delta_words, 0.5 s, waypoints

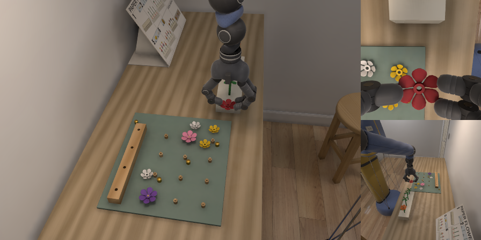R 115 693 747, 2 100 -1, 97 -3 -24, 36, tips 0 -32 159, 15 27 160, -15 27 160. Base. Camera 817, -4 71 70, 100 6 0

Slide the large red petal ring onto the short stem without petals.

R right 32 up 33 away 95 tipright 1 close 15t500503499i500497499m500498499 B500500500
